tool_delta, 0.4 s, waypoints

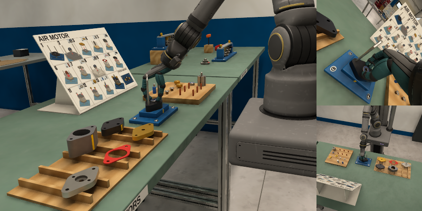R -27 250 904, -3 100 -3, -91 -2 41, 19, tips 12 24 104, 18 56 105, 3 56 105. Base. Camera 306, -2 29 96, 100 5 0

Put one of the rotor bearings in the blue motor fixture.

R500500500500500500510t500494500i500502500m500503500
